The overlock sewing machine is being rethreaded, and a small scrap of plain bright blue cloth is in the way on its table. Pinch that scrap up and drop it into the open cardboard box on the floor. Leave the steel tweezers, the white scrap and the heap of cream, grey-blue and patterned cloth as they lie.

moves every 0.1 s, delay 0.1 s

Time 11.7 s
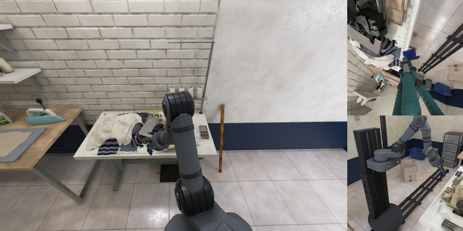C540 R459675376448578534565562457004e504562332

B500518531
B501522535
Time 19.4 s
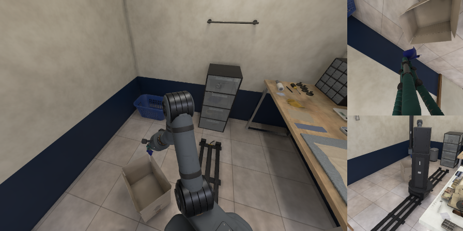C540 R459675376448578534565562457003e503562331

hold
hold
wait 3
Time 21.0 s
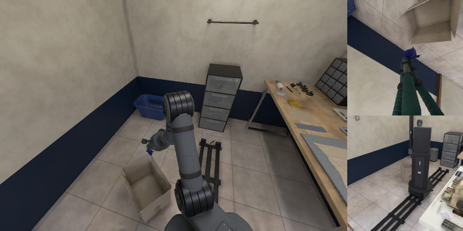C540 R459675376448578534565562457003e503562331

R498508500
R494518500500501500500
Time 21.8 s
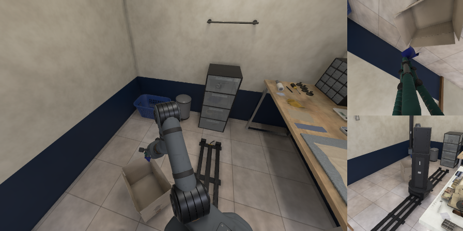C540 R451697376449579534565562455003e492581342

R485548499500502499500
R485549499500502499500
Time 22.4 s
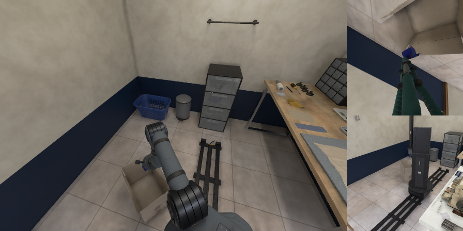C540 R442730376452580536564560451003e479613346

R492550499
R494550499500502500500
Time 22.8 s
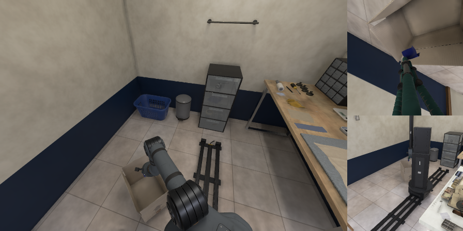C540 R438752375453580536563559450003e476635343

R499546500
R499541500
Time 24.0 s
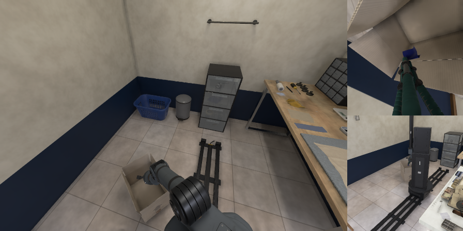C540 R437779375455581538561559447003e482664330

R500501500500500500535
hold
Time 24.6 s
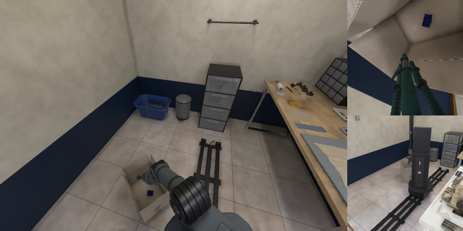C540 R437779375455581538561559447029e482664330

R500500500500500500540
R502494498500500500540
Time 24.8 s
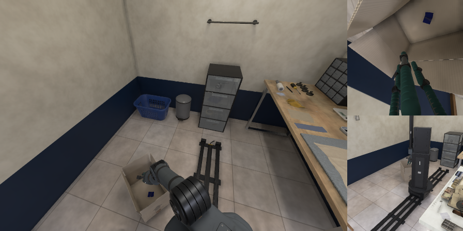C540 R437779375455581538561559447038e482664330

R505486496500500499540
R508477493500500499540
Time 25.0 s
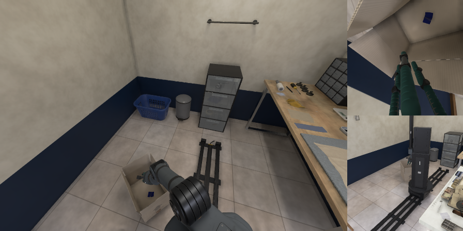C540 R437778375455581538561559447042e481663331

R511470490499500499540
R515465486499500499540
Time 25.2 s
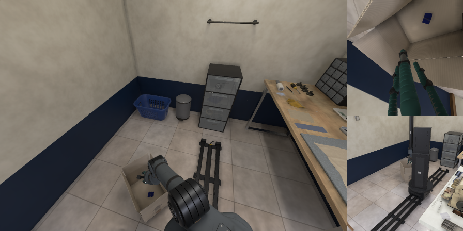C540 R439773373456581538562558447057e479656334

R519462483499499499540
R522463480499499499540
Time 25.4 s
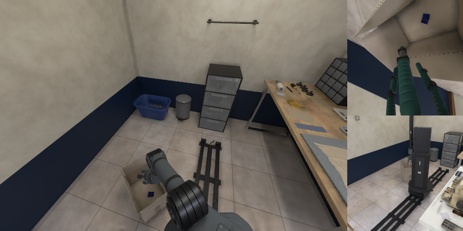C540 R442766371457582538562558447075e477647338

R525465479498500499540
R526468477498500499535
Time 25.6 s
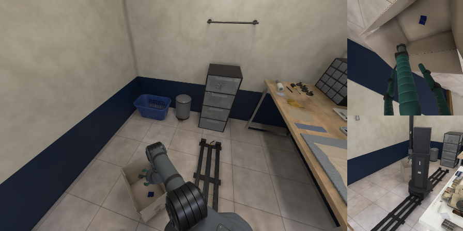C540 R447757366457582537563557447093e478638342

R527469477
R526472477499500499500
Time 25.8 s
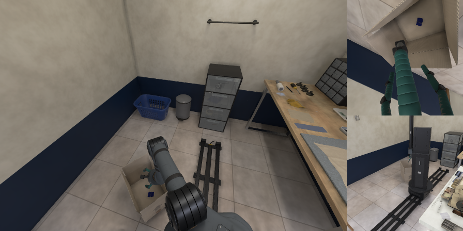C540 R452752363458583537563556446106e481631344

R523475480
R518480484499499500500
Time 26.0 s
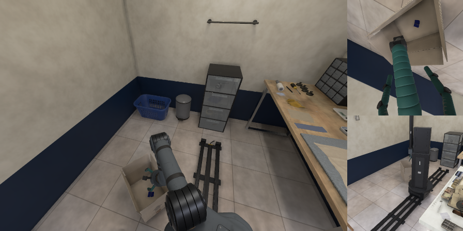C540 R459743356459584536563555445128e484626346

R514486488499499500500
R508492493499500500500
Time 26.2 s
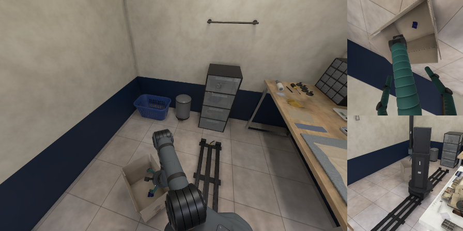C540 R463739353459584536564554445128e488623348

hold
hold
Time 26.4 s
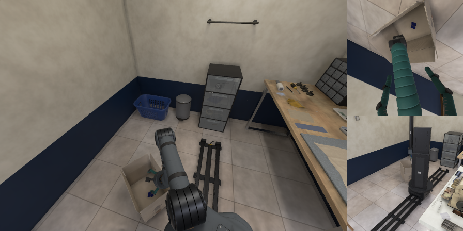C540 R465737351459584535564554445128e489621349

hold
hold
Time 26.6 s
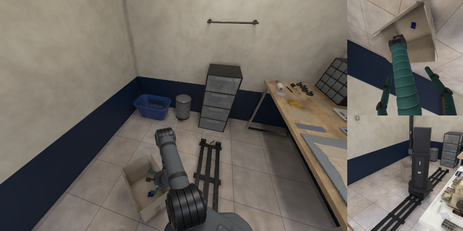C540 R465737351459584535564554445128e490621349

hold
hold
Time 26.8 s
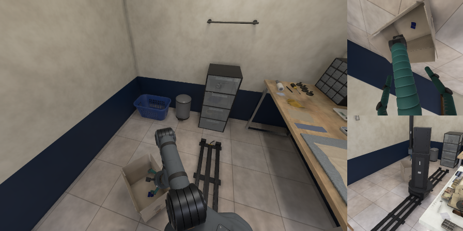C540 R465737351459584535564554445128e490621349

hold
hold
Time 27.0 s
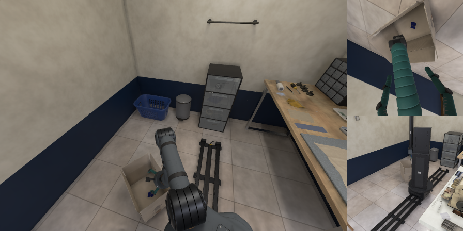C540 R465737351459584535564554445128e490621349

hold
hold
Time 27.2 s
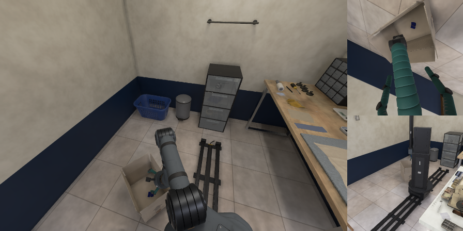C540 R465737351459584535564554445128e490621349

done
